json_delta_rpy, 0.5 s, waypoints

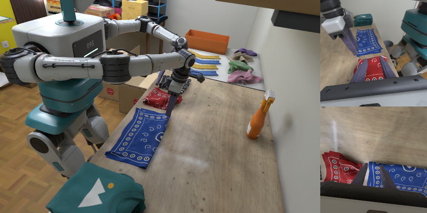R 490 58 905, -12 0 -99, -2 -100 0, 44. L 412 190 951, -14 -81 -57, -99 12 8, 45. Base. Camera 616 -699 1466, -18 79 -58, 96 28 9

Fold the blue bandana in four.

{"right": {"position": {"x": 2.5, "y": 2.1, "z": -32.4}, "rotation": {"roll": 0.5, "pitch": -0.1, "yaw": -0.5}}, "left": {"position": {"x": 0.0, "y": -0.1, "z": -0.3}, "rotation": {"roll": 0.1, "pitch": 0.0, "yaw": 0.1}}}
